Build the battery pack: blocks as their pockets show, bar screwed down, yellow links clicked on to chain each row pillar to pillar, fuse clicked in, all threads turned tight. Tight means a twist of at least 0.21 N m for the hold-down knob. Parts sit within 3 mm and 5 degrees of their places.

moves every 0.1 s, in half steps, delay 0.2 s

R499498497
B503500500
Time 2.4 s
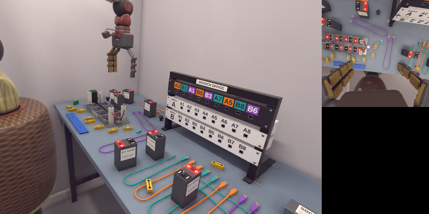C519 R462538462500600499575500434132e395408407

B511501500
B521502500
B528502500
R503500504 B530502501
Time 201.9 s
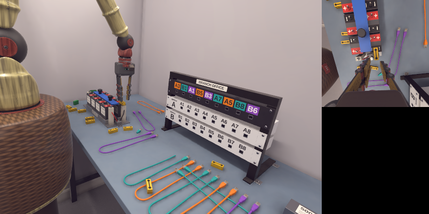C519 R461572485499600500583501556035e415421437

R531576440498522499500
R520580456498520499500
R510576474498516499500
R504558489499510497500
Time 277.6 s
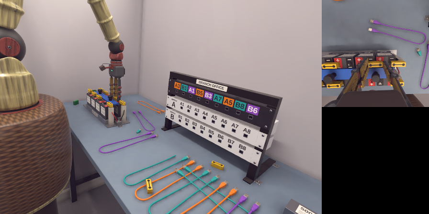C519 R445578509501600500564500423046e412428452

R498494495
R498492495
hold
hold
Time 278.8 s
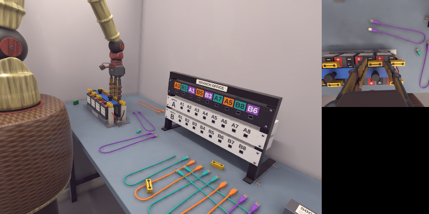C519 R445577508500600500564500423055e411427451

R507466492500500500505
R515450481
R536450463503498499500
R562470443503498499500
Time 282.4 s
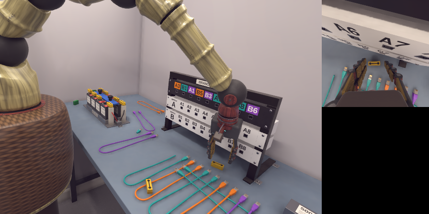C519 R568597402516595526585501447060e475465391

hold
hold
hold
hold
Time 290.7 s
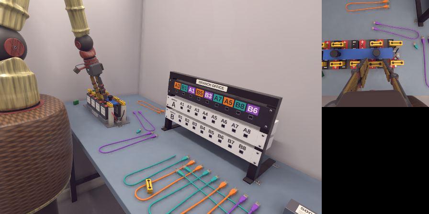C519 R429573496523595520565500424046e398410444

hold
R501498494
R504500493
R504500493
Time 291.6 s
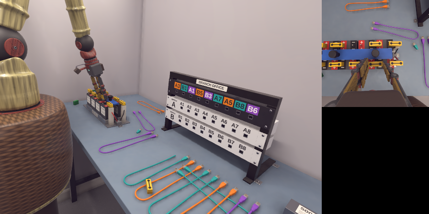C519 R429573496523595520565500424046e399410444

R500518496
R499520497499502502500
R500522496
R500522496500500500500
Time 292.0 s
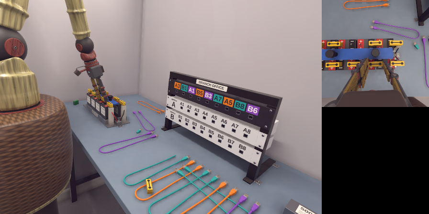C519 R429576496524595519565499424046e399412446

R500520496
R500526496
Re507524513
hold
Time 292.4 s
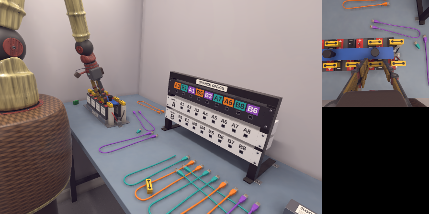C519 R429578496525595520564499423046e400415448

R500518496
R500510496
R500500496
R500494496
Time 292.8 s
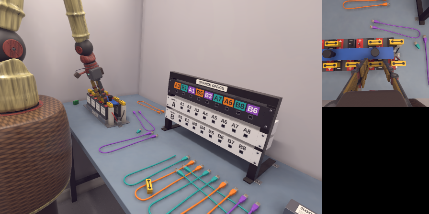C519 R429578496525595520564499423046e399415447

R500492496
hold
R498492495
hold
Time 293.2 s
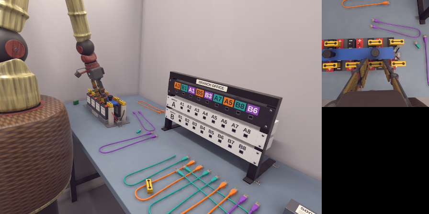C519 R430578496523595518564499423046e400414447

R498492495500500500510
R498492495500500500509
hold
hold
hold
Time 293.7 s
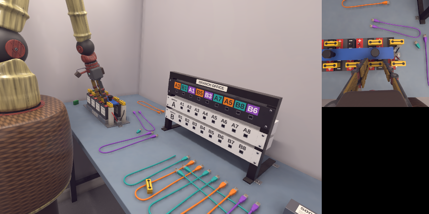C519 R430578496523596518564499423046e400414447

hold
hold
R501492498
R502476497500500500474
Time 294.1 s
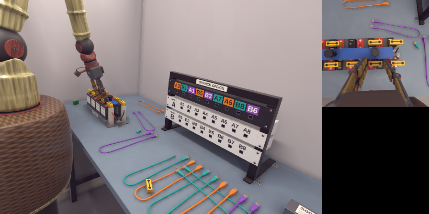C519 R429577496524595519564499423055e399413447

R504456489
R510446478500498500500
R527458451500496500500
R544482421498492499500
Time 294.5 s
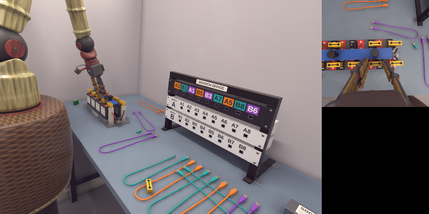C519 R430573495523596518564499423045e398410443

R557504401496486500500
R560512400494480499500
R558518400492476498500
R557518401492474498500
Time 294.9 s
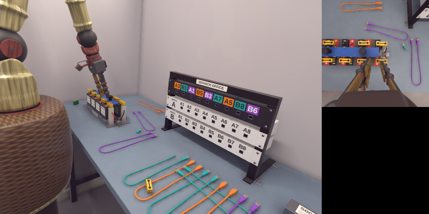C519 R437568482522596519569498427029e400406432

R555518400490474497500
R558518400489474499500
R559518398489474499500
R559518398491474500500
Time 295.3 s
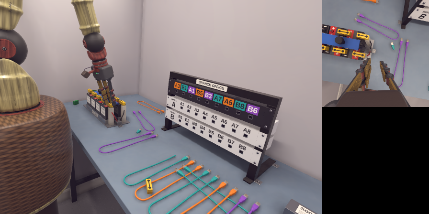C519 R449572462519597518580495441029e408408424

R558518400491474500500
R554518398488474500500
R556520399488474500500
R558520400488474500500
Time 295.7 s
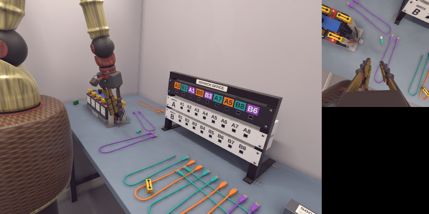C519 R461576442515598516590493457029e419409417

R556520399490474501500
R556518399490474501500
R554520399489474503500
R555520400487474502500
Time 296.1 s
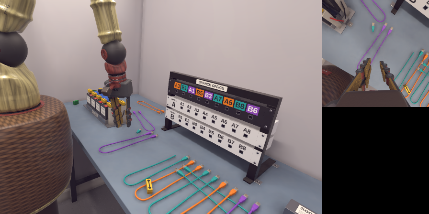C519 R472579422510599513597493475029e431412408

R555520400487474502500
R555518400489474503500
R555518400489474503500
R555518400489474503500
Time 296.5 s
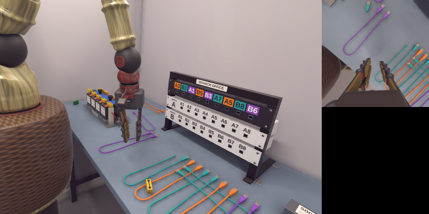C519 R484583402506599509600495494029e441417397

R554518402489478503500
R554520407489480503500
R544530424492486502500
R533542445495492502500
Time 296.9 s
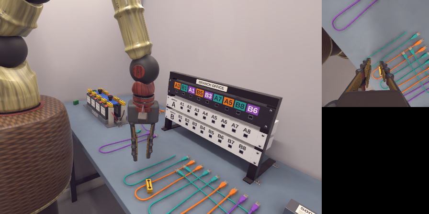C519 R495588382502600504599498512029e450424387

R516540470
R506530490
R500512500
hold
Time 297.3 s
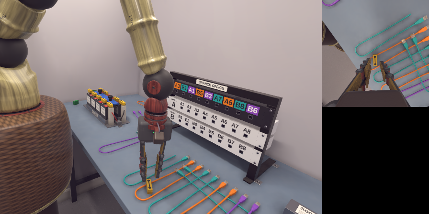C519 R502596370499600501598501519029e458432380

hold
hold
hold
R498498499
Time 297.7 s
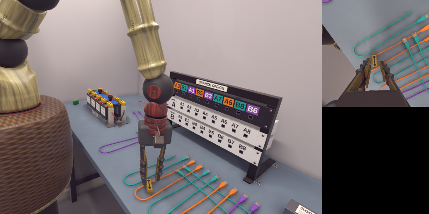C519 R503597370500600500598500519029e459433380

R496498503
hold
hold
R497496501
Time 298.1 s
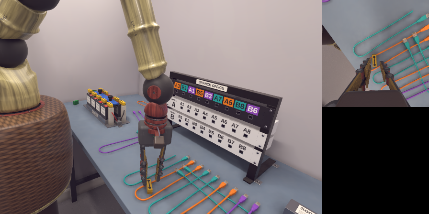C519 R503598370500600500598500519029e459433380

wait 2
R496504500
R493514501
R493524501500498500500
R495528502
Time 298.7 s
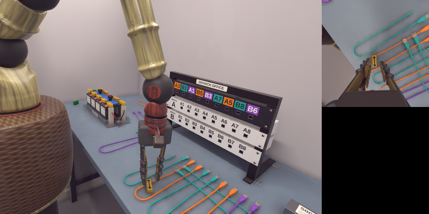C519 R503598370500600500598500519029e459434381

R497524501
R496518500
R498506499
hold
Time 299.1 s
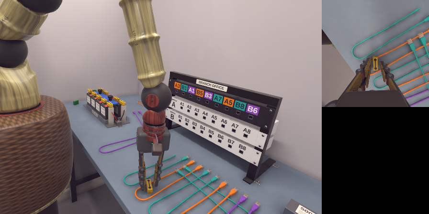C519 R502604371499600500598501520029e463438380

hold
R497496501498500499471
hold
hold
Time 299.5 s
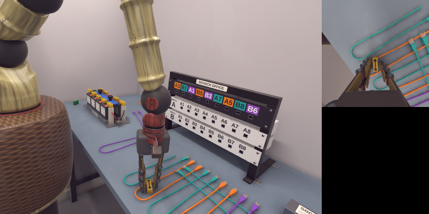C519 R502605370500600500598500519029e463438380

hold
hold
hold
hold
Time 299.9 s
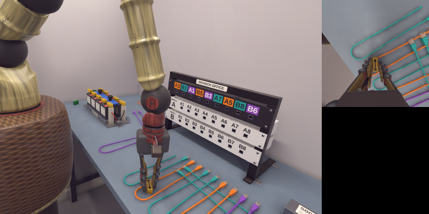C519 R502605371500600500598500520016e464438380

hold
R497490501
R497480501
R492464510
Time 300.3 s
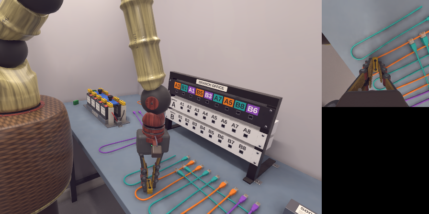C519 R502605371500600500598500520015e463438380

R485448524
R476444548500498500500
R465452576502494501500
R454466596502494501500
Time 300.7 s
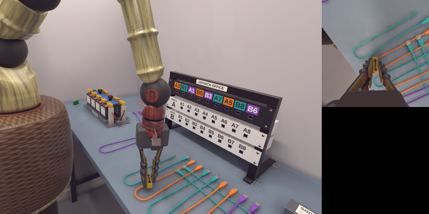C519 R501599373500600499598500519015e459433382

R453472602502492501500
R451472601502490501500
R451472601502490501500
R450472603502490501500
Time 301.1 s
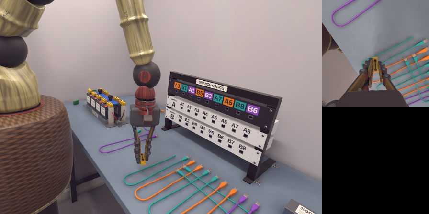C519 R493591390500600499597500523015e452425394

R452472604502490501500
R452472604502490501500
R450474603502490501500
R450474603502488501500
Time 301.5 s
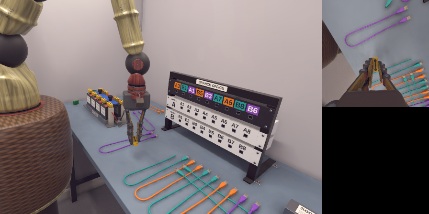C519 R484586411500600499595500530015e444420407

R450472603502488501500
R452472604503490499500
R452472604504490500500
R452472604503490502500
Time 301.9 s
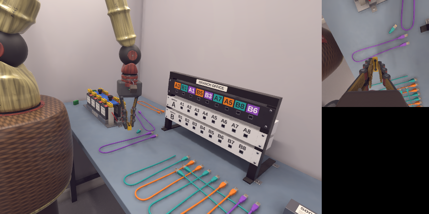C519 R474581432501600498593500538015e435415419

R452470604502490501500
R452472604502490501500
R452472604502490501500
R452472604503490504500
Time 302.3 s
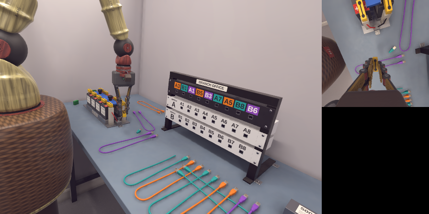C519 R465576452501600498590500544015e424413428

R453472605503490502500
R453472602503488502500
R453472602502488501500
R453472602501490503500
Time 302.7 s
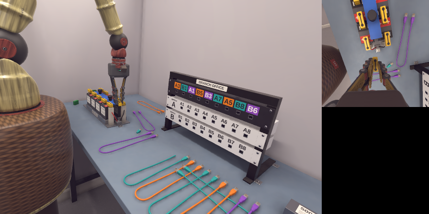C519 R455571474501600498586500550015e416412435

R454472603501490503500
R454472603503490502500
R454472603503490502500
R454480600502492501500
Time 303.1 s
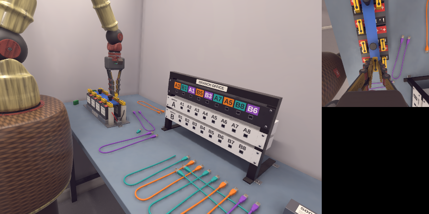C519 R445566494501600498582500557015e410412443

R455498598502492501500
R463522583502494501500
R477546554
R488552525
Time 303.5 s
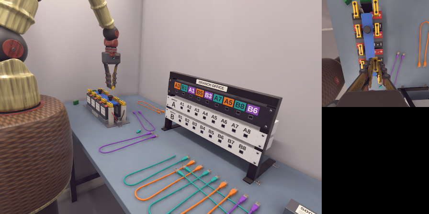C519 R436562515501600498579500562015e405415452

R497540505
R501520498
R502508497
R501504498
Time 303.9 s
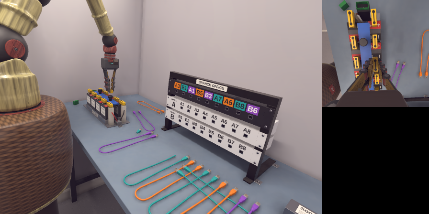C519 R433572523501600498578500563015e406421461

R500500500
hold
hold
hold
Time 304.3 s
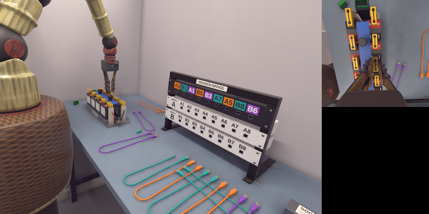C519 R433574523501600499578500563015e407422462

hold
hold
R503496495
hold
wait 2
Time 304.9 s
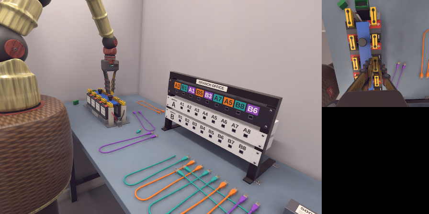C519 R433573523501600499578500563015e407422462

R501504498500498500500
R501512498
R501518498
R501520498
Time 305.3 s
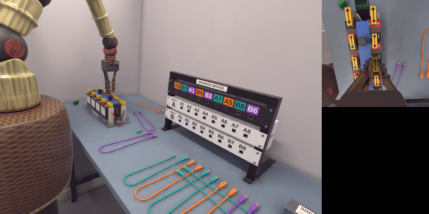C519 R433574523501600499577500563015e407422462

R500520496
R498520495
R500520496
R499524497
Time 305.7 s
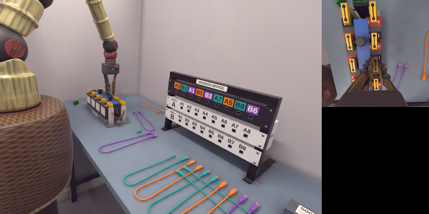C519 R433578523501600499577500563015e408425465

R499526497500500500500
R500524496
R500516496
R500508496
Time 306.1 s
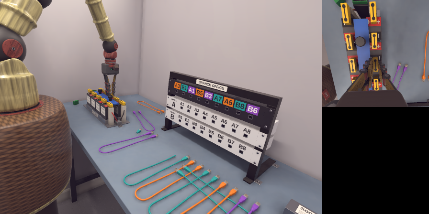C519 R433578523501600500577500563015e409426466

R500500496
R500492496
hold
hold
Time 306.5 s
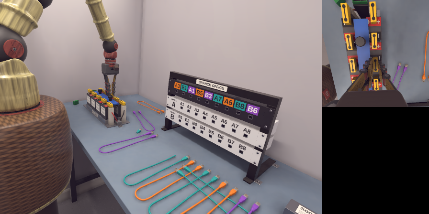C519 R433578523501600499577500563015e409425465

R499490497500500500510
hold
hold
hold
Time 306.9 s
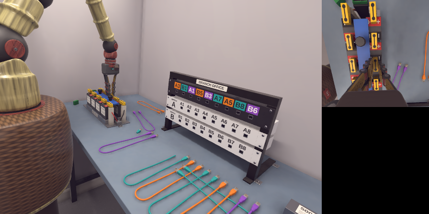C519 R433578523501600499577500563015e408425465

hold
R500498496
R500498496
R499488497
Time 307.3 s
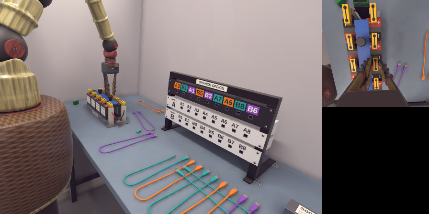C519 R433577523501600499577500563026e408424464

R497474498
R486456501500502500500
R471446507501506498503
R444454519503518499500
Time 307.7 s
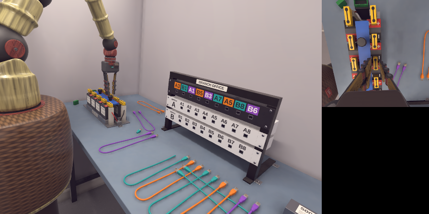C519 R433575523501600499577500563026e407423463

R418474528503528499500
R405492534504534500500
R405500534504536500500
R408502534506538501500
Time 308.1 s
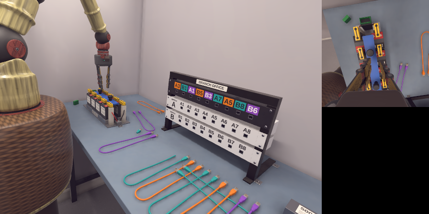C519 R420567528502600501586498552029e400419460

R409502532506538501500
R407502531506538501500
R406504533507538504500
R406506533507538504500
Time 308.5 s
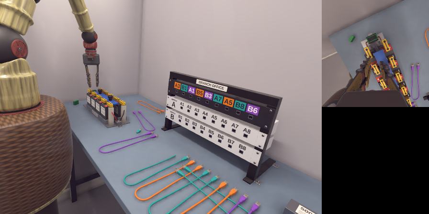C519 R401568536503600504596496527029e391420463

R409510532507538504500
R412522531507538504500
R417536530507538504500
R430558523507538504500
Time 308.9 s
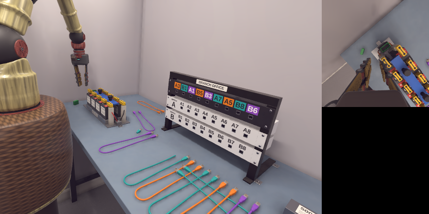C519 R382571543504600507600496500029e382422467

R445572520507536504500
R466580511505530503500
R481574505505520503500
R494556499503512502500
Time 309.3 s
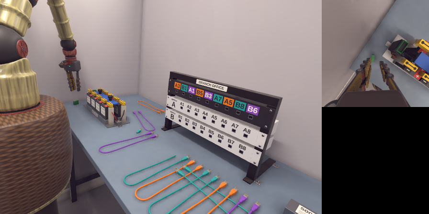C519 R368583548504599510597498474029e373430475

R499534497
R500514496
hold
hold
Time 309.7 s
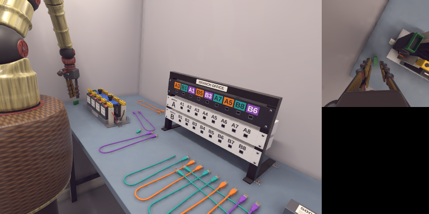C519 R367594549504599511594499467028e371437482

hold
R501506498
R503516499
R503528499
R502532501
